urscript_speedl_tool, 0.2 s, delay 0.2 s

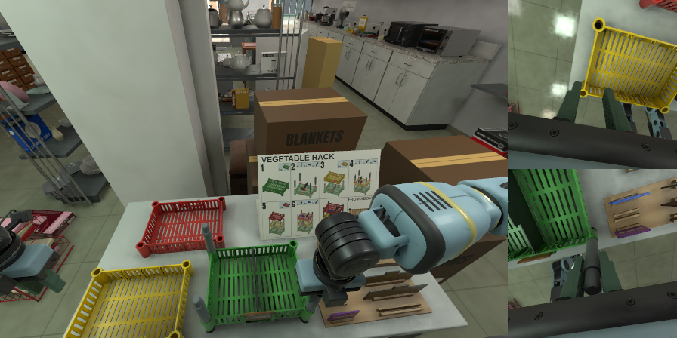R 137 489 161, 0 100 0, 100 0 8, 21. L -433 462 168, 0 100 -1, 100 0 9, 32. Base. Head -7 40. Camera 656, 0 64 77, 100 0 0

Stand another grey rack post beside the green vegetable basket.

speedl(in_tool([0.000, 0.005, 0.026, 0.00, 0.00, 0.00]), a=5) # right
rq_move(255) # right
speedl(in_tool([0.000, 0.000, 0.000, 0.00, 0.00, 0.00]), a=5) # left
rq_move(181) # left
set_base([0.000, 0.000, 0.00])
set_head([0.00, 0.00])
